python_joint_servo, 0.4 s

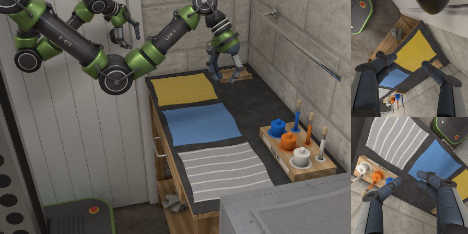R joints -2 34 95 -31 -99 -142, 659 -261 1071, 0 -1 -100, -65 76 0, 31, tips 0 -25 146, 12 23 147, -12 23 147. L joints -5 -15 146 -29 -81 -140, 431 247 1032, 34 0 -94, 73 63 26, 51, tips 0 35 146, 12 -34 147, -12 -34 147. Torso joints 658. Base. Camera 279 -1358 1649, 16 83 -53, 97 -22 -5
right.servo_j([-0.028, 0.592, 1.655, -0.536, -1.733, -2.482])
right.gripper.move(0.031)
right.move_thumb(0.000, -0.025, 0.146)
right.move_index(0.012, 0.023, 0.147)
right.move_middle(-0.012, 0.023, 0.147)
left.servo_j([-0.088, -0.258, 2.544, -0.498, -1.414, -2.437])
left.gripper.move(0.051)
left.move_thumb(0.000, 0.035, 0.146)
left.move_index(0.012, -0.034, 0.147)
left.move_middle(-0.012, -0.034, 0.147)
torso.move(0.658)
base.move(0.000, 0.000, 0.000)

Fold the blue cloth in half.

right.servo_j([-0.057, 0.480, 1.673, -0.463, -1.605, -2.528])
right.gripper.move(0.044)
right.move_thumb(0.000, -0.031, 0.146)
right.move_index(0.012, 0.030, 0.147)
right.move_middle(-0.012, 0.030, 0.147)
left.servo_j([-0.255, -0.128, 2.336, -0.532, -1.408, -2.423])
left.gripper.move(0.032)
left.move_thumb(0.000, 0.026, 0.144)
left.move_index(0.012, -0.026, 0.146)
left.move_middle(-0.012, -0.026, 0.146)
